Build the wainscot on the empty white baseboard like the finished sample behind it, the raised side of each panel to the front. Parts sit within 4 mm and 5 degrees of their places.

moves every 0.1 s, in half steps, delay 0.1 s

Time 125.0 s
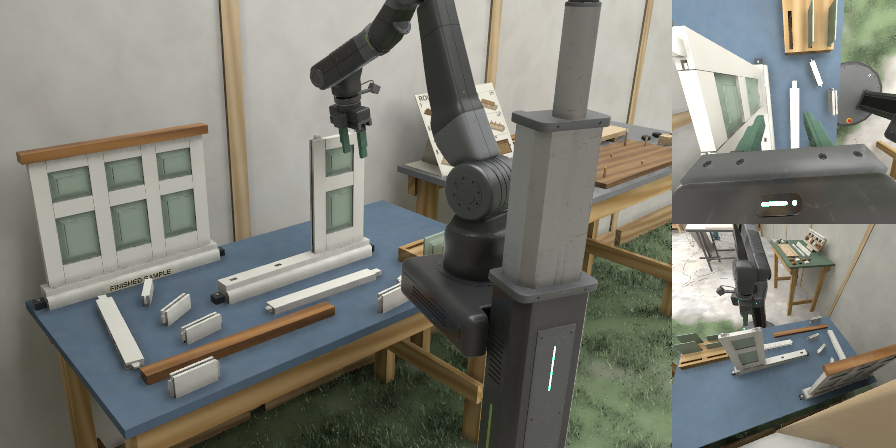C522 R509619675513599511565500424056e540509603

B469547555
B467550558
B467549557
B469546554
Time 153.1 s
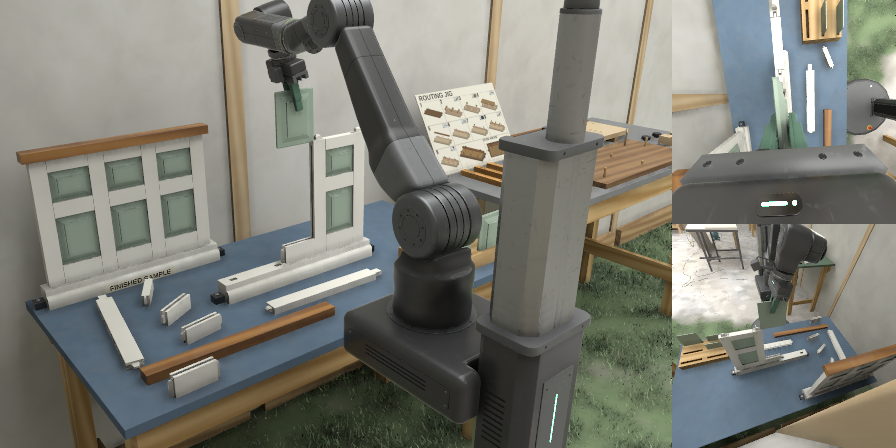C522 R474590678520597516562500422013e502527585

R501548497
R501564497
R501578497
R502594499
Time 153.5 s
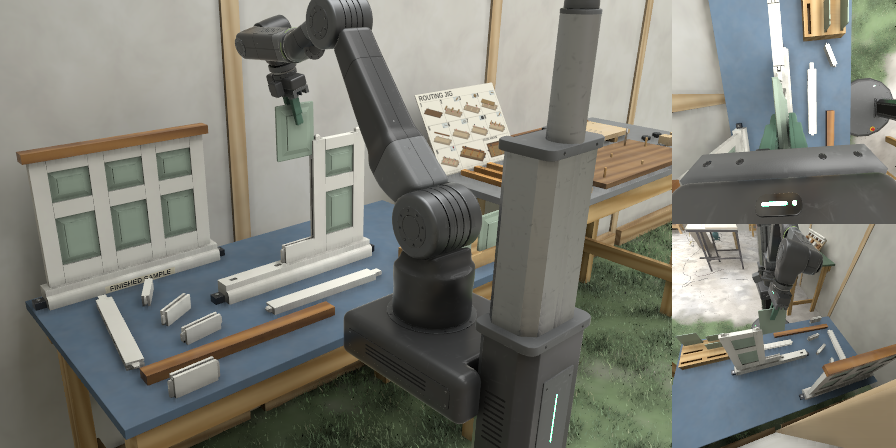C522 R474601678520597516562500422013e501528587

R502602499
R502604499
R501604497
R501606497
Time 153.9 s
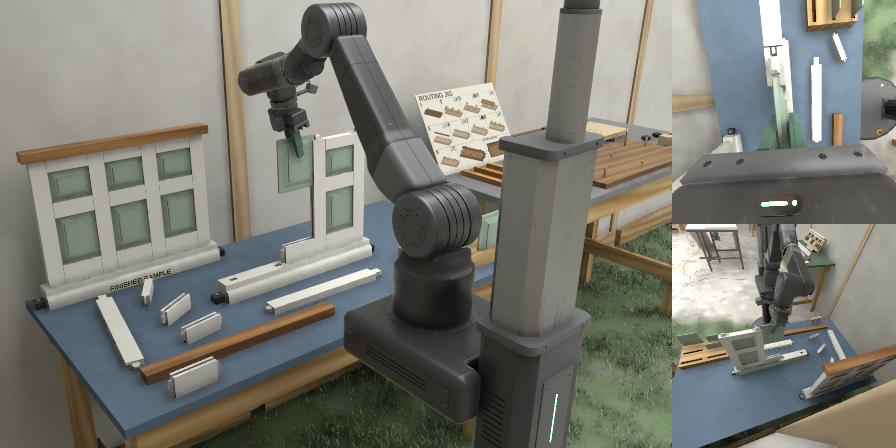C522 R474623679520597516562500422013e498533591

R501604497
R502594499
R503580498
R502564499
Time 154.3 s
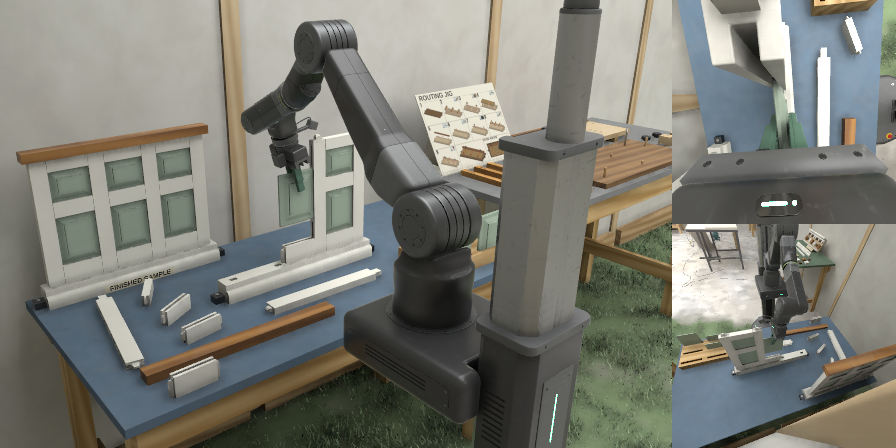C522 R474646679520597516562500422013e494542597

R502550499
R502532499
R502518499
R502510499
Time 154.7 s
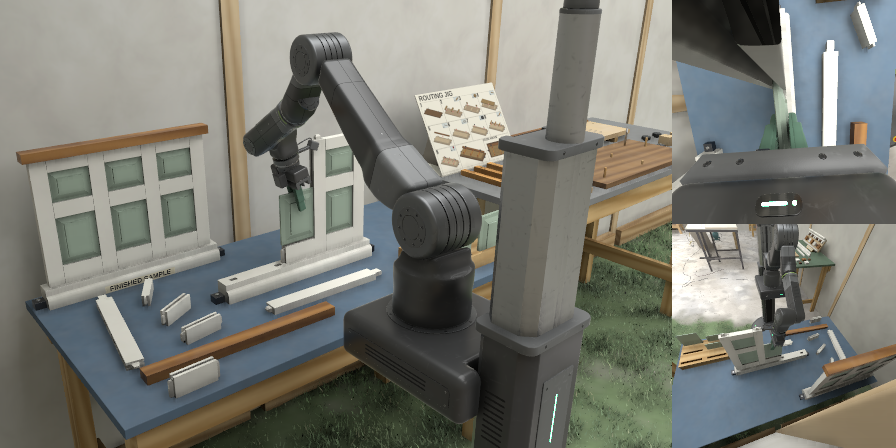C522 R475658679520597516562500422013e492548600

R502508499
R502506499
R502504499
R501504497
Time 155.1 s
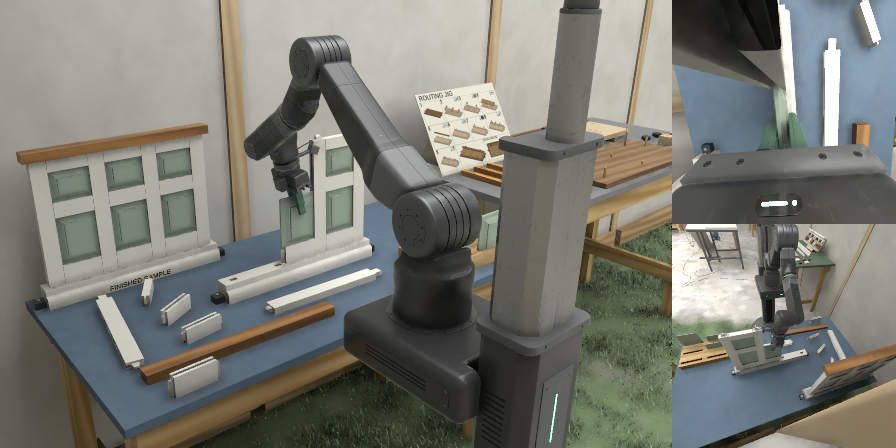C522 R475660679520597516562500422013e491549601

hold
hold
R502504499500500500515
hold
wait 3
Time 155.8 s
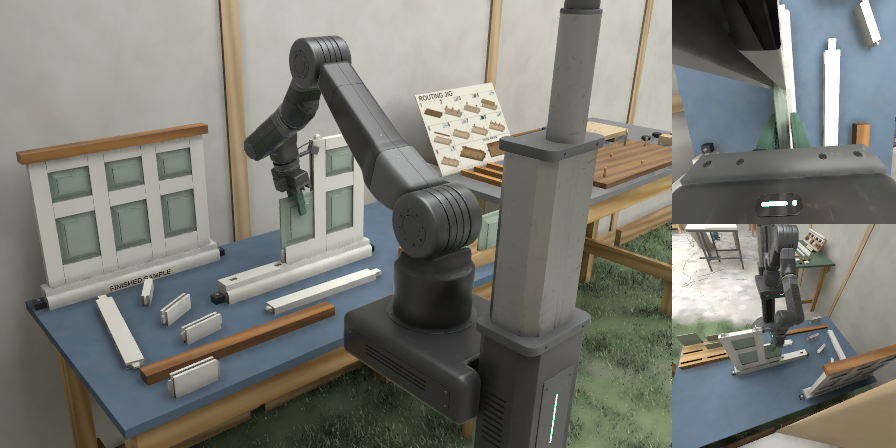C522 R475661679520597516562500422028e491549601

R501498497
R501488497
R501476497
R501456497
